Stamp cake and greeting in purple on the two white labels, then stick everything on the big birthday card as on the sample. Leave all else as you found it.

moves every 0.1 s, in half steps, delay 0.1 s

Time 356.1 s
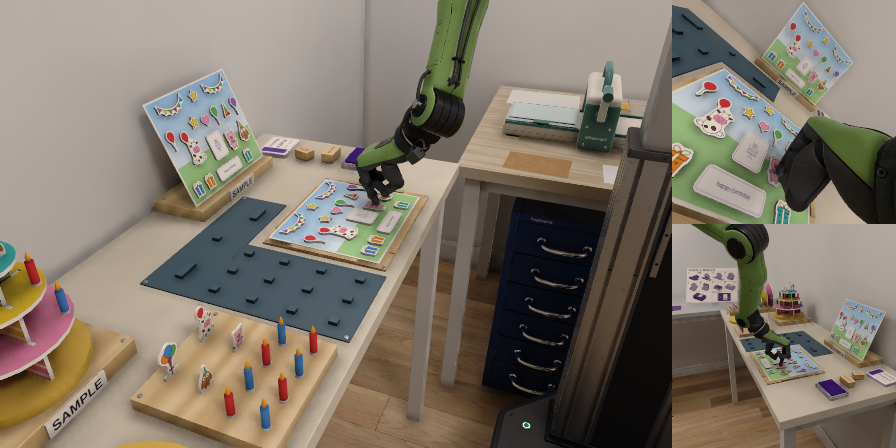C530 R518624485504599514413497549000t521544580i517548624m506543575r490540566e559516502

Ri500501500
R500498498
R500494496
R495490489500496500500
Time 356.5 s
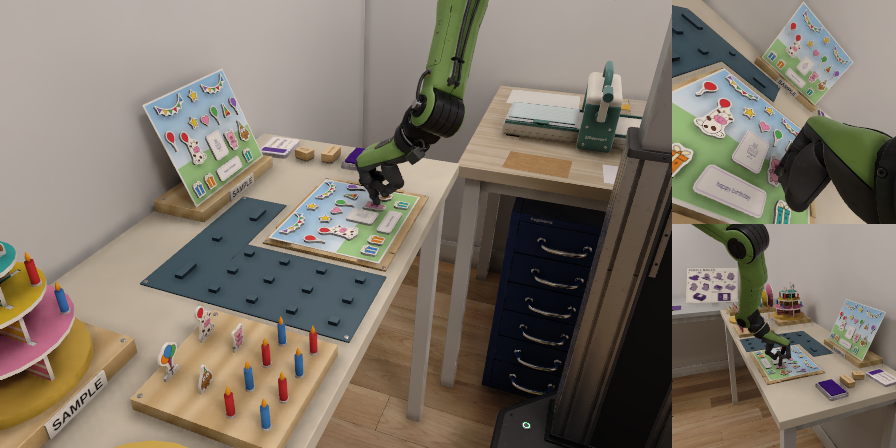C530 R518624484504599514413497549000t521544580i518546624m506543575r490540566e559516502

R490488481500494500500
R483492472502492500500i500502501
R478498465500492500500
R478504465500492500500
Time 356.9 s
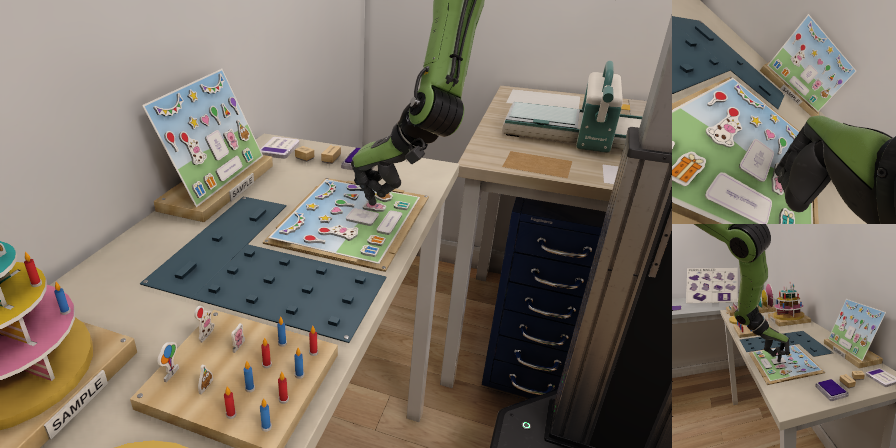C530 R515622480503599515411496545000t521544580i518546624m506543575r490540566e557515501

R479506468500492500500i499501500
R488506481
R495504493
R500504500
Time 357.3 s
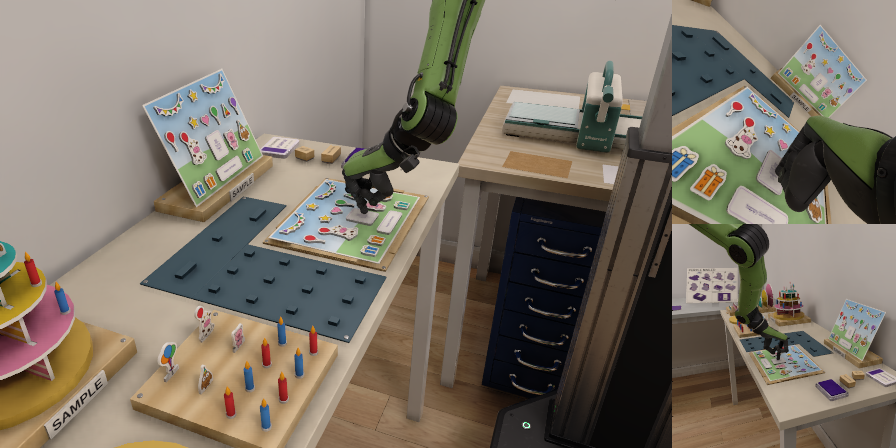C530 R511623475503599515409496541000t521544580i518546624m506543575r490540566e557519499

R500502500
R500502500500500500500
hold
R500502500
R500502500
